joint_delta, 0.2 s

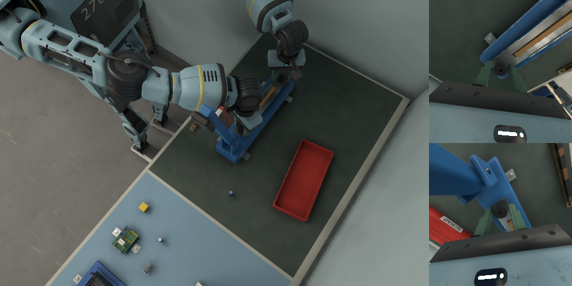R joints 88 -4 -104 33 -88 76 -28, 582 -52 89, 0 -6 -100, -92 39 -2, 37. L joints 75 13 -64 45 -120 86 -30, 603 182 87, 1 -1 -100, -84 -54 0, 38. Torso joints 511. Base. Camera 773 -463 1055, -23 31 -92, 85 52 -4

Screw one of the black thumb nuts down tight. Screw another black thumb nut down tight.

R500502502504496500232500 L493496520503478508774500 B500500500
